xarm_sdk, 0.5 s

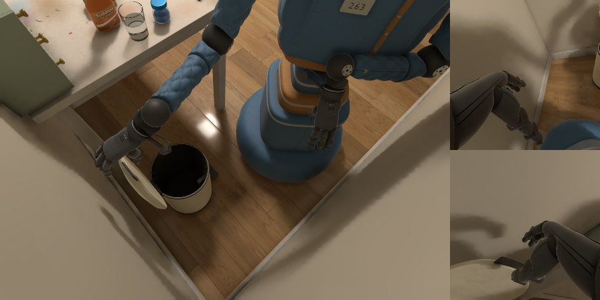R 458 -639 647, 12 -23 -97, 47 -84 26, 67, tips 17 5 123, 27 88 125, 6 88 125, -16 89 121. L 284 -51 613, -9 0 -100, -100 0 9, 96, tips 17 13 122, 29 -106 123, 6 -107 125, -18 -107 121. Camera 712 -328 1365, -41 -1 -91, -5 100 1
right.set_servo_cartesian([458.3, -639.0, 647.0, 165.1, 0.3, 29.3])
right.set_gripper_position(590)
right.move_thumb(17.0, 5.2, 123.3)
right.move_index(27.3, 88.1, 125.0)
right.move_middle(5.6, 88.5, 124.7)
right.move_ring(-16.4, 89.3, 121.2)
left.set_servo_cartesian([284.5, -50.6, 612.9, 174.9, 0.1, -89.9])
left.set_gripper_position(850)
left.move_thumb(16.8, 12.6, 122.0)
left.move_index(29.1, -105.9, 123.5)
left.move_middle(5.6, -106.9, 124.6)
left.move_ring(-18.0, -107.0, 121.0)

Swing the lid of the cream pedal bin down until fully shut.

right.set_servo_cartesian([416.9, -597.6, 600.9, 163.2, 0.3, 28.3])
right.set_gripper_position(592)
right.move_thumb(17.0, 4.6, 124.2)
right.move_index(27.1, 88.3, 125.0)
right.move_middle(5.6, 88.2, 124.7)
right.move_ring(-16.7, 89.2, 121.2)
left.set_servo_cartesian([284.6, -50.7, 612.3, 174.9, 0.2, -89.9])
